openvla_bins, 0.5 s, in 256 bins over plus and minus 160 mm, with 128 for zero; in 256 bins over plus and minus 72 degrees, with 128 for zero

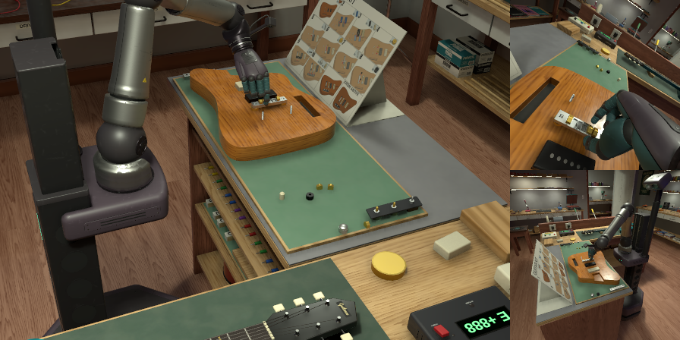R 22 -196 1803, 17 83 53, 35 45 -82, 13, tips 15 27 125, 15 66 126, 6 44 70, -10 40 62, -22 40 57. Base. Camera 1831, 2 -81 -58

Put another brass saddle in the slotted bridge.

138 126 104 128 127 129 31 128 129 128 128 127 128 128 128 130 128 128 130 128 128 129 128 128 128
